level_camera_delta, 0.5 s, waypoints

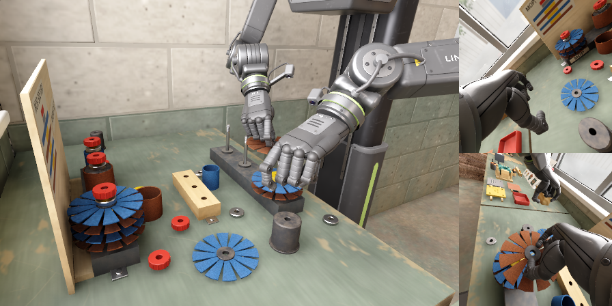R 99 219 572, 31 95 -7, -21 0 -98, 16, tips 14 19 91, 14 57 92, 5 38 53, -9 36 47, -18 35 43. L 90 207 362, -14 99 -9, 82 17 54, 30, tips 12 -10 91, 13 -69 92, 5 -36 62, -8 -34 55, -18 -33 50. Base. Camera 358, 1 39 92, 100 -4 0

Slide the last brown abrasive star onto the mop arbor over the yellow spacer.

R522507490500491499485t499503498i501495498m500500500r500500500l500500500 L500500500500500500501t499500500i500500500m500500500r500500500l500500500 B500500500
